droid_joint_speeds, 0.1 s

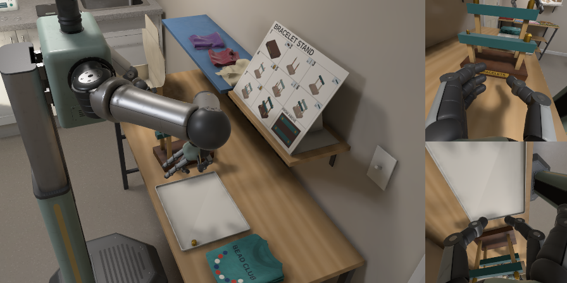R joints 102 59 -122 134 -61 -7 -10, 358 -217 179, -1 16 -99, -99 15 4, 30, tips 0 -25 145, 23 102 130, 0 23 146, -23 102 130. L joints 15 70 -65 92 -13 49 118, 386 232 90, 20 -94 -26, -98 -21 0, 36, tips 0 28 144, 23 -26 147, 0 -26 146, -23 -26 146. Torso joints 845. Base. Camera -21 -1181 1113, 33 72 -61, 92 -39 3

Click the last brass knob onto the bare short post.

[-0.19, 0.40, -0.15, -0.26, 0.19, -0.07, -0.78, 0.76, 0.000, 0.000, 0.000, 0.000, 0.000, 0.000, 0.000, 0.000, 0.000, 0.000, 0.000, 0.000, 0.00, 0.00, 0.00, 0.00, 0.00, 0.00, 0.00, 0.71, 0.000, 0.000, 0.000, 0.000, 0.000, 0.000, 0.000, 0.000, 0.000, 0.000, 0.000, 0.000, 0.000, 0.000, 0.000, 0.00]
